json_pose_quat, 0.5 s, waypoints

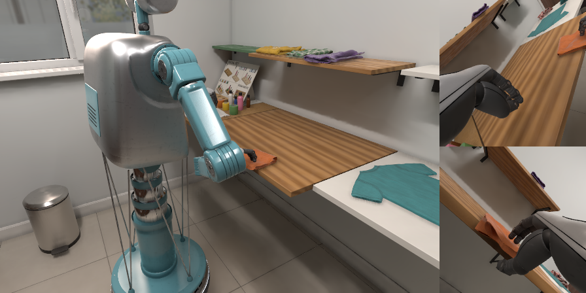R 360 -211 783, 70 -8 -71, 71 -3 70, 48, tips 15 15 125, 21 78 125, 4 78 125. L 431 159 924, 20 -17 -97, -74 62 -26, 0, tips 13 -46 121, 24 -48 124, 3 -50 127. Base. Camera -304 -981 1328, 51 75 -41, 82 -57 -2
{"right": {"position": [0.360, -0.211, 0.783], "rotation": [0.290, 0.673, 0.635, 0.247], "gripper": 0.048, "thumb": [0.015, 0.015, 0.125], "index": [0.021, 0.078, 0.125], "middle": [0.004, 0.078, 0.125]}, "left": {"position": [0.431, 0.159, 0.924], "rotation": [0.055, -0.417, 0.899, -0.119], "gripper": 0.000, "thumb": [0.013, -0.046, 0.121], "index": [0.024, -0.048, 0.124], "middle": [0.003, -0.050, 0.127]}, "base": [0.000, 0.000, 0.000]}

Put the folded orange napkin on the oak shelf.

{"right": {"position": [0.362, -0.211, 0.783], "rotation": [0.292, 0.672, 0.634, 0.248], "gripper": 0.032, "thumb": [0.015, 0.025, 0.125], "index": [0.021, 0.068, 0.125], "middle": [0.004, 0.068, 0.125]}, "left": {"thumb": [0.009, -0.044, 0.121], "index": [0.024, -0.047, 0.124], "middle": [0.003, -0.050, 0.126]}}
